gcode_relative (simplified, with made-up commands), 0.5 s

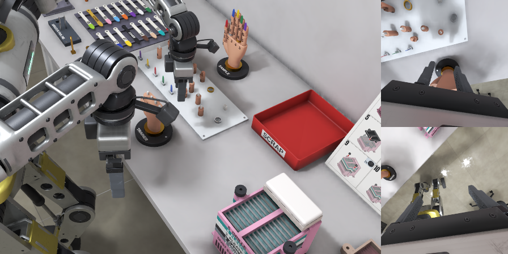R 296 -274 1157, 0 0 -100, 0 -100 0, 110. L 449 158 934, -1 0 -100, 1 -100 0, 47. Base. Camera 334 -767 1758, 11 68 -72, 99 -10 6

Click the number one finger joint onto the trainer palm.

T2 G91 G1 X40.0 Y16.2 Z-36.3 A0.0 B0.2 C41.2 S32.2
